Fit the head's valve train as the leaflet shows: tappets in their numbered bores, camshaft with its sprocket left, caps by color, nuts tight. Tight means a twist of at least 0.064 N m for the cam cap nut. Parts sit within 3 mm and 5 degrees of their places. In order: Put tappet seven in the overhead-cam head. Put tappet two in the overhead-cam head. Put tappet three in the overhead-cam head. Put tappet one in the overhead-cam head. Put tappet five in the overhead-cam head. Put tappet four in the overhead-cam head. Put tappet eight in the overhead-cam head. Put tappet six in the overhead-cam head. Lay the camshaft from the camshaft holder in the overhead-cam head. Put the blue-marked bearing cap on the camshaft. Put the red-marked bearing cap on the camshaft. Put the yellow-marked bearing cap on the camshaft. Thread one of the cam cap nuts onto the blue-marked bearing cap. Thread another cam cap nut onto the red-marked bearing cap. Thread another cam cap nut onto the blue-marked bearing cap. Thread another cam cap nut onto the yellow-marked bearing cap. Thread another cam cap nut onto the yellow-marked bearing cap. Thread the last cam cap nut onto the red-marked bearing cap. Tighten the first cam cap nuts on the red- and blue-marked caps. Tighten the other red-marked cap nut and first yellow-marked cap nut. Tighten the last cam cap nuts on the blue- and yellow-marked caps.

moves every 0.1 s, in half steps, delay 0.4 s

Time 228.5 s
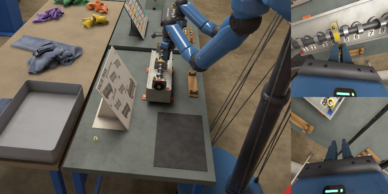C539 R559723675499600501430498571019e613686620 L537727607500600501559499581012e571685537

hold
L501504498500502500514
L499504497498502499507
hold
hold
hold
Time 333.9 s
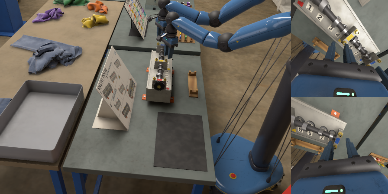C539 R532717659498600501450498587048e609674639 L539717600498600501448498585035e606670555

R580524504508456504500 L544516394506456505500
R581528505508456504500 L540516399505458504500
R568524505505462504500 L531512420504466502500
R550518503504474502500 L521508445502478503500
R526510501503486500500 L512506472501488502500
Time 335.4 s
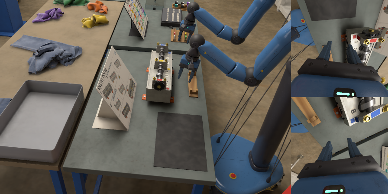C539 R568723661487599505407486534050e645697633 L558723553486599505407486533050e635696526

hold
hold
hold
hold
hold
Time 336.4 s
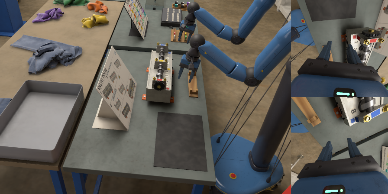C539 R568723661486599505407486534050e645696633 L558723553486599505407485533050e635696526

hold
hold
hold
hold
hold
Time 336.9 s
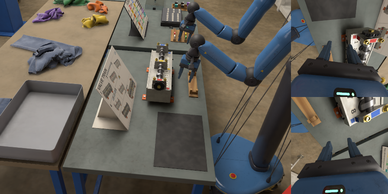C539 R568723661487599505407486534050e645696633 L558723553486599505407485533050e635696526

done
